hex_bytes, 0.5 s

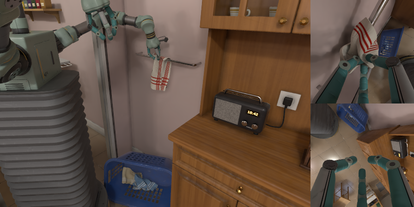R -171 79 757, 26 94 21, 96 -23 -16, 30, tips 0 -22 146, 20 11 146, -20 11 147. L 14 287 1339, 26 92 29, 34 19 -92, 7, tips 0 17 145, 2 0 147, -14 -3 144. Camera 1400, 0 43 90, 100 0 0

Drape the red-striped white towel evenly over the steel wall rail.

800800800800800800CAE800800800800800800800800800800800800800800800F8780080080080080080080980C805
